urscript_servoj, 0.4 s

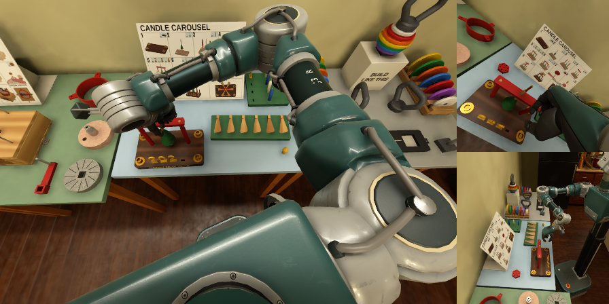R joints 84 18 -95 115 55 -102 118, 449 49 1040, -9 3 -100, 92 -39 -10, 5, tips 15 32 124, 16 61 125, 6 44 74, -10 40 66, -21 39 59. Torso joints 801. Base. Camera 104 -19 1500, 38 -17 -91, -40 -92 0
servoj([1.4722, 0.3213, -1.6551, 2.0107, 0.9626, -1.7841, 2.0545])
rq_move(241)
set_thumb([0.015, 0.032, 0.124])
set_index([0.016, 0.061, 0.125])
set_middle([0.006, 0.044, 0.074])
set_ring([-0.010, 0.040, 0.066])
set_little([-0.021, 0.039, 0.059])
set_torso([0.801])
set_base([0.000, 0.000, 0.0000])

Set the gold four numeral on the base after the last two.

servoj([1.4724, 0.3151, -1.6543, 2.0127, 0.9637, -1.7907, 2.0611])
set_index([0.016, 0.062, 0.125])
set_ring([-0.010, 0.040, 0.065])
set_little([-0.022, 0.040, 0.059])
set_base([0.042, -0.072, 0.0027])
